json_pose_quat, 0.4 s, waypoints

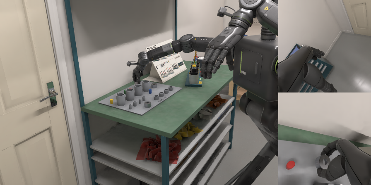R 457 -724 58, 0 1 -100, 16 -99 -1, 35, tips 15 20 124, 24 70 125, 6 71 126, -10 42 56, -22 41 51. L 407 291 422, 0 0 -100, -97 -25 0, 96, tips 15 12 123, 21 -106 124, 4 -106 125, -13 -107 122, -28 -104 102. Base. Camera 819 998 668, -20 -91 -37, -97 23 -5
{"right": {"position": [0.457, -0.724, 0.058], "rotation": [0.003, -0.997, -0.083, 0.002], "gripper": 0.035, "thumb": [0.015, 0.020, 0.124], "index": [0.024, 0.070, 0.125], "middle": [0.006, 0.071, 0.126], "ring": [-0.010, 0.042, 0.056], "little": [-0.022, 0.041, 0.051]}, "left": {"position": [0.407, 0.291, 0.422], "rotation": [0.002, -0.790, 0.614, 0.001], "gripper": 0.096, "thumb": [0.015, 0.012, 0.123], "index": [0.021, -0.106, 0.124], "middle": [0.004, -0.106, 0.125], "ring": [-0.013, -0.107, 0.122], "little": [-0.028, -0.104, 0.102]}, "base": [0.000, 0.000, 0.000]}

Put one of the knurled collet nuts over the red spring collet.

{"right": {"position": [0.415, -0.676, 0.186], "rotation": [0.001, -0.989, -0.147, 0.001], "gripper": 0.020, "thumb": [0.016, 0.035, 0.122], "index": [0.023, 0.063, 0.124], "middle": [0.006, 0.063, 0.123], "little": [-0.021, 0.040, 0.051]}, "left": {"position": [0.406, 0.291, 0.422], "rotation": [0.002, -0.790, 0.614, 0.000]}}
